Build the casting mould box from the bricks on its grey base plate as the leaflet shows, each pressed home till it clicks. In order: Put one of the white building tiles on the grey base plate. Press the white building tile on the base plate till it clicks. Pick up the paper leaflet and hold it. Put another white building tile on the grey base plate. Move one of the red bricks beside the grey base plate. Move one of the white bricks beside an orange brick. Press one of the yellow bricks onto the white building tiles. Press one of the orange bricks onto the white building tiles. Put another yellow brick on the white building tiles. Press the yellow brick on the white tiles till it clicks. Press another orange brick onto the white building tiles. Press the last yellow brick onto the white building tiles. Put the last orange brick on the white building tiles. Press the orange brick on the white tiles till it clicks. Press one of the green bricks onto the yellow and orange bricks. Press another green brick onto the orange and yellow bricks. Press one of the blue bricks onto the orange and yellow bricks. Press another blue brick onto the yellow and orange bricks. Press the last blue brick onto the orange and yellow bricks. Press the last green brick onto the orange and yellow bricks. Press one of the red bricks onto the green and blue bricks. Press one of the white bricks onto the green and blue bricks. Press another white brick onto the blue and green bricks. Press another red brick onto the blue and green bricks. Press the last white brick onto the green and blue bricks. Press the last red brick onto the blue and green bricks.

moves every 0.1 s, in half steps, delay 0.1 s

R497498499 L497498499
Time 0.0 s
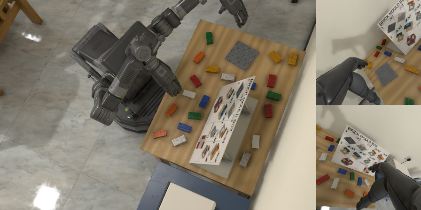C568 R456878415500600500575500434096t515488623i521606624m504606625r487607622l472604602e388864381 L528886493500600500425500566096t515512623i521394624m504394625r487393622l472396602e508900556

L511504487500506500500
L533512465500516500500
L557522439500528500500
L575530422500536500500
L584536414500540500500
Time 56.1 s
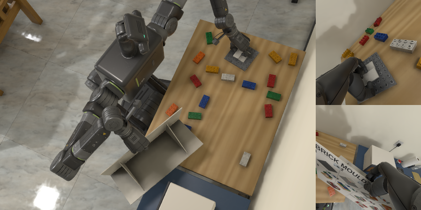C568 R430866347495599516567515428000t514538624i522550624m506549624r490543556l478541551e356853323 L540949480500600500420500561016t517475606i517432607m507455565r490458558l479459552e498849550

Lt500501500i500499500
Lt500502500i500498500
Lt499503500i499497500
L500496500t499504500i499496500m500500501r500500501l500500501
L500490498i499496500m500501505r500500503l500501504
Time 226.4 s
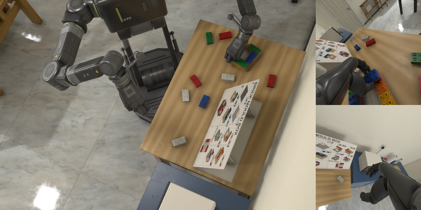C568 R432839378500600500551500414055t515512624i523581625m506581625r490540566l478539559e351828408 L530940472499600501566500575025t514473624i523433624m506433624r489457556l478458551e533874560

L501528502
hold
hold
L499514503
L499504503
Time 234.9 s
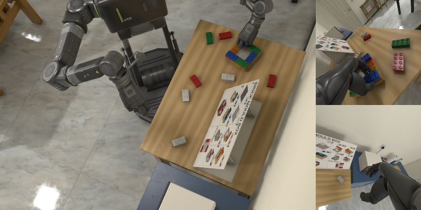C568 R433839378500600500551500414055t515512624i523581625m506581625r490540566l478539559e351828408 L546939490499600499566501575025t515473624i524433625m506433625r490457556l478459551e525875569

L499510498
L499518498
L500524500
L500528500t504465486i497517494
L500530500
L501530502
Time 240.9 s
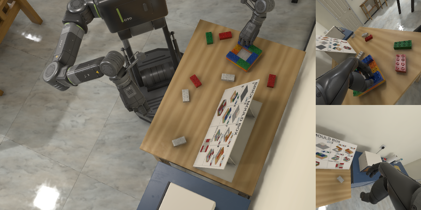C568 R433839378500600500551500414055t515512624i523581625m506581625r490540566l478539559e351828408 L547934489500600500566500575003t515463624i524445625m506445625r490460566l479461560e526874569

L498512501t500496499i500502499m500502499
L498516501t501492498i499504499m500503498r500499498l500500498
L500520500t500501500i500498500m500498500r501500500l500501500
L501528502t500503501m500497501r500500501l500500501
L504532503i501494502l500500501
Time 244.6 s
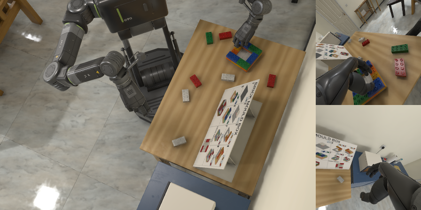C568 R433839378500600500551500414055t515512624i523581625m506581625r490540566l478539559e351828408 L536932490500600500579500562035t515478625i524428626m506428626r490460566l478461559e525873570

L378498556501560502500e449528529
L378500556501560502500e452524525
L381506553501560502500
L393516549501554502500
L429528532501536502500
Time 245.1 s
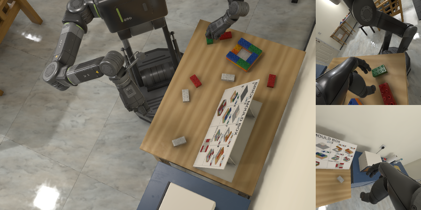C568 R433839378500600500551500414055t515512624i523581625m506581625r490540566l478539559e351828408 L506934503500600500599500515044t514483624i524424625m506424626r490460566l478461559e515876577

L469532514
L492522502
L497508499500500500500
hold
hold
hold
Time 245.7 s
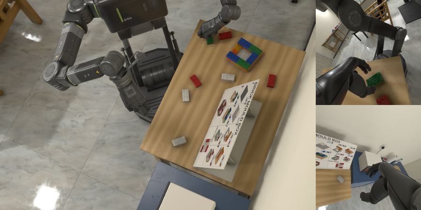C568 R433839378500600500551500414055t515512624i523581625m506581625r490540566l478539559e351828408 L502938505500600500600500508044t514483624i524424625m506424626r490460566l478461559e515876577

L499520498
L499540498
L501540497
L499526498
L499512498500502500500
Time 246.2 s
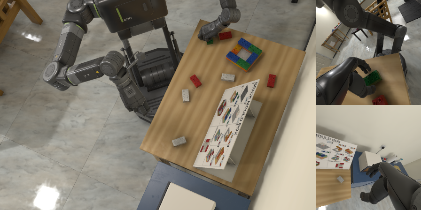C568 R433839378500600500551500414055t515512624i523581625m506581625r490540566l478539559e351828408 L503946505500600500600500508044t514483624i524424625m506424626r490460566l478461559e514879575

hold
hold
hold
Le512488501
Le537464497
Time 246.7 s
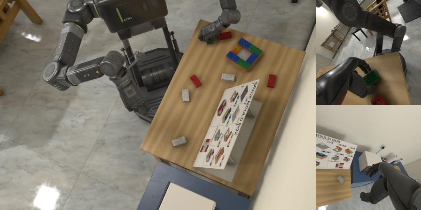C568 R433839378500600500551500414055t515512624i523581625m506581625r490540566l478539559e351828408 L503946505500600500600500507044t514483624i524424625m506424626r490460566l478461559e515878575

Le556444491
Le564434485
Le564434476
Le559436471
Le553440468
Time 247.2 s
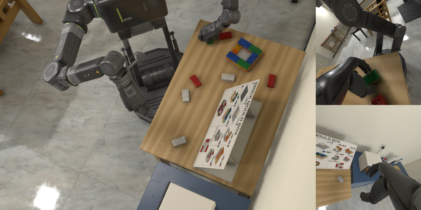C568 R433839378500600500551500414055t515512624i523581625m506581625r490540566l478539559e351828408 L503946505500600501600500507044t514483624i524424625m506424626r490460566l478461559e531863570

Le548444466
Le529464478
hold
hold
hold
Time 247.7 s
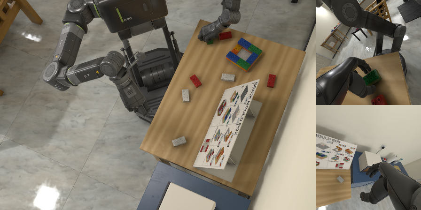C568 R433839378500600500551500414055t515512624i523581625m506581625r490540566l478539559e351828408 L503946505500600500600500507044t514483624i524424625m506424626r490460566l478461559e537855565

Lt501495500i500504500m500504500
Lt501490500i500509500m500510500e490510512
Lt500487500i500512500m500513500
L497498499500498500500t500494500i500507500m500506500
Lt501490497i499503498m500504497r500499499l500500499
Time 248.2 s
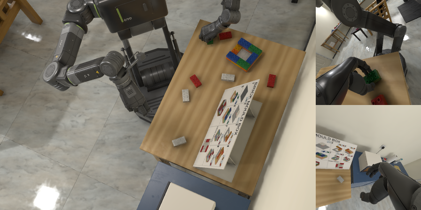C568 R433839378500600500551500414055t515512624i523581625m506581625r490540566l478539559e351828408 L503946505500600500600500508028t515476625i524432626m506432627r490460566l478461559e536857567

L498500501500500500500t502476492i498509497m499509495r500500497l501499498
Lt504464485i498515495m499515493l501499497
L499496498t503467486i498517495m499516493r500500497
L499478498t503466486i498519494m499518493r500500497l500500498e488502515
L503460496500502500500t503467486r500500497l500500498e477508525
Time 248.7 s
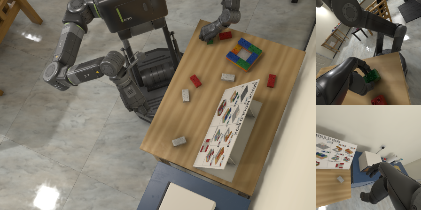C568 R433839378500600500551500414055t515512624i523581625m506581625r490540566l478539559e351828408 L503945505500600500600500508025t516472624i523431625m506432625r490460562l479460556e535857568

L523450484500512500500r500500497l500500498e485520510
L546452476500528500500e502528486
L555468505500552500500r500499497l500499498e498534488
L547486548500568500500e477540508
L519498589502572499500e451536537
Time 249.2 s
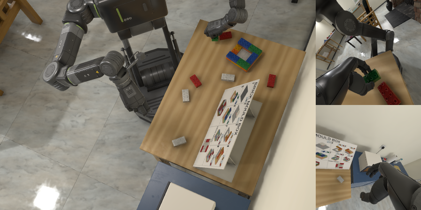C568 R433839378500600500551500414055t515512624i523581625m506581625r490540566l478539559e351828408 L513936507499600499597501475025t515472624i523432625m505432625r490459558l478459553e531864569

L498502609502566499500r499499499l500499498e441514555
L503504593502558499500e465488541
L524502551502548499500
L541500479502528499500r500499499
L545496418
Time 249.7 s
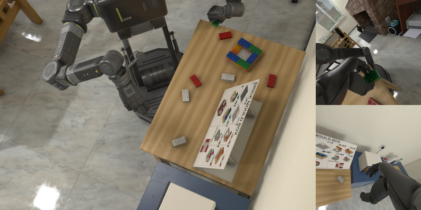C568 R433839379500600500551500414055t515512624i523581625m506581625r490540566l478539559e351828408 L517936522499600500576500435025t515472624i523432625m505432625r490458556l478458551e527864574

L531488387502506499500
L510482384500514500500
L493480404500518500500e572474391
L490480429499516498500e556462403
L489482445498514501500e533480429
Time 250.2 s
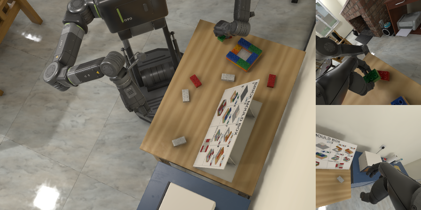C568 R433840378500600500551500414055t515512624i523581625m506581625r490540566l478539559e351828408 L521933497500600501569501427025t515472624i523432625m505432625r490458556l478458551e546861547

L490482446498514501500
L519488445498504501500t502467486r500499500e504524460
L562492445498486501500e507506465
L582500458500476500500e505498479
L566512475500478500500e501506488
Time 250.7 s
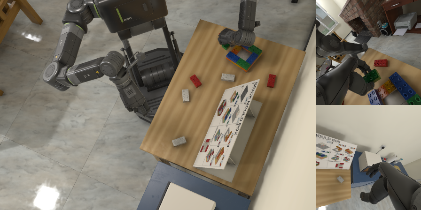C568 R433839378500600500551500414055t515512624i523581625m506581625r490540566l478539559e351828408 L531931484499600501571501430025t515472624i523432625m505432625r490457556l478458551e548863537

L537514490499486498500e498508496
L512506498
hold
hold
hold
